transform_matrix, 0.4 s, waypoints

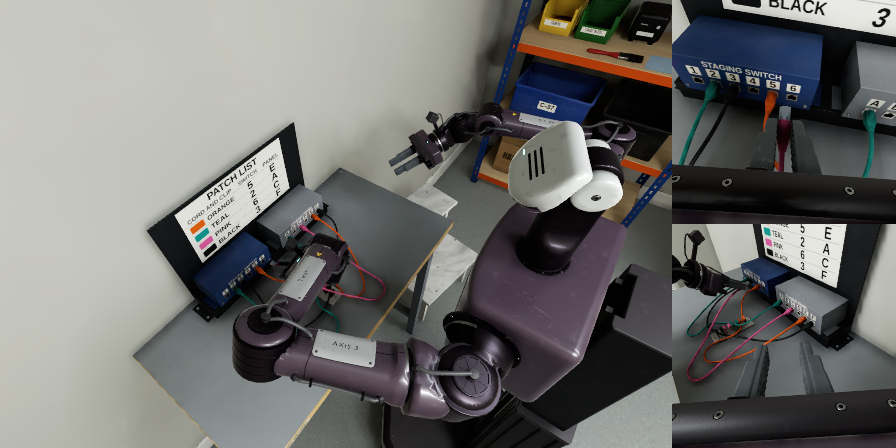R 481 -281 233, 53 75 -39, 82 -58 0, 30. L 596 122 108, 82 10 -56, 12 -99 -1, 13. Base. Camera 83 458 965, 43 -49 -76, -79 -61 -6
right matrix: 0.225 0.817 0.531 0.481 0.317 -0.577 0.753 -0.281 0.922 -0.001 -0.388 0.233; gripper: 0.030
left matrix: 0.561 0.120 0.819 0.596 0.062 -0.993 0.102 0.122 0.826 -0.007 -0.564 0.108; gripper: 0.013
base: 0.000 0.000 0.000

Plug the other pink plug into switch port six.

right matrix: 0.224 0.817 0.531 0.480 0.318 -0.577 0.753 -0.280 0.921 0.001 -0.389 0.233
left matrix: 0.542 0.138 0.829 0.615 0.070 -0.990 0.119 0.121 0.837 -0.006 -0.547 0.073; gripper: 0.000
